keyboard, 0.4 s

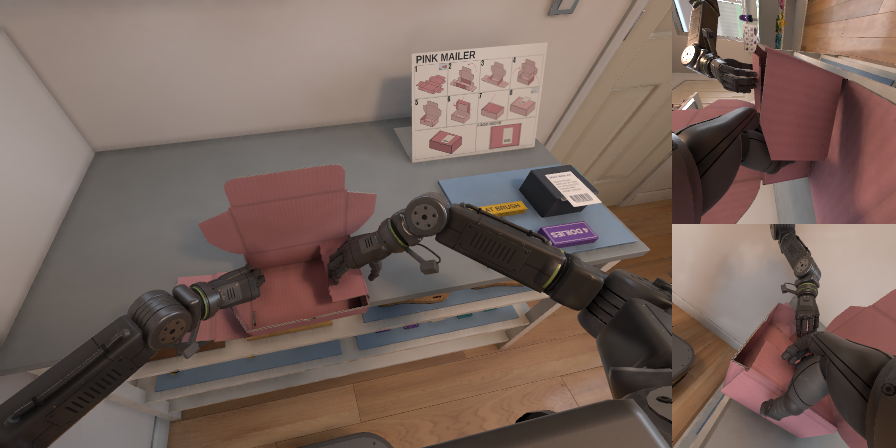R 36 546 310, -14 99 -2, -98 -15 -15, 62, tips 12 3 104, 17 77 105, 4 78 105, -10 77 102, -23 78 90. L -179 581 318, -4 72 70, -98 10 -16, 0, tips 13 -34 104, 17 -43 106, 4 -44 105, -10 -44 102, -23 -39 91. Base. Head -11 50. Camera 622, 0 77 64, 100 0 0

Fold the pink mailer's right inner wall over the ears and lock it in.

R> d2 r1 s12 i2 e16 l3 z13 thumb 0 -6 0 index 0 5 0 middle 0 7 -1 ring 0 6 0 little 0 5 -2
